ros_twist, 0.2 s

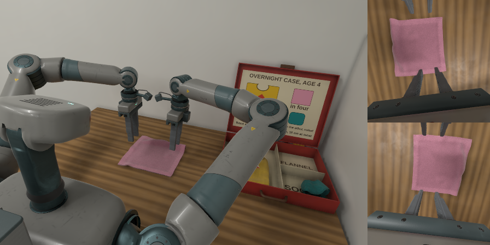R 568 -113 107, -2 5 -100, 100 -7 -3, 39. L 566 75 106, -2 -5 -100, -100 -4 2, 39. Base. Camera -207 -337 651, 85 21 -48, 27 -96 6

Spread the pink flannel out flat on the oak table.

right_twist: {linear: {x: 0.146, y: -0.013, z: 0.002}, angular: {x: -0.06, y: 0.06, z: 0.14}}
right_gripper: {position: 0.039}
left_twist: {linear: {x: 0.145, y: 0.029, z: 0.001}, angular: {x: 0.08, y: 0.09, z: -0.04}}
left_gripper: {position: 0.039}
cmd_vel: {linear: {x: 0.000, y: 0.000}, angular: {z: 0.00}}
